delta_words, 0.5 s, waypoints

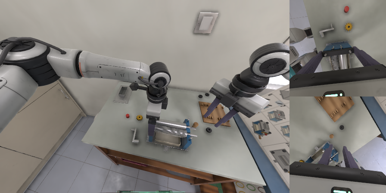R 287 360 216, 0 100 1, 50 1 -87, 40. L 40 419 242, 0 100 0, 20 0 98, 119. Base. Head 0 46. Camera 537, 0 72 70, 100 0 0

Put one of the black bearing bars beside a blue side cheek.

R right 0 L down 10 near 1 close 10 B500500500 E499500
